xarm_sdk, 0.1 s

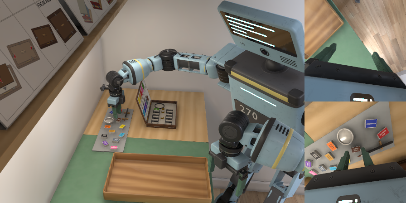R 444 -613 57, -2 -1 -100, -79 -61 2, 37. L 470 168 243, 0 0 -100, 0 100 0, 110. Base. Camera 1054 619 949, -48 -71 -51, -83 56 1
right.set_servo_cartesian([444.1, -613.1, 57.4, 178.8, 0.5, -52.6])
right.set_gripper_position(284)
left.set_servo_cartesian([469.8, 167.8, 243.4, -180.0, 0.0, -179.9])
left.set_gripper_position(850)
base.move(0.0, 0.0, 0.0)

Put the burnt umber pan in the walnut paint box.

right.set_servo_cartesian([443.7, -612.9, 54.3, 178.9, 0.3, -52.5])
left.set_servo_cartesian([469.7, 167.9, 243.6, -180.0, 0.0, -179.9])
base.move(0.0, -0.2, 0.0)
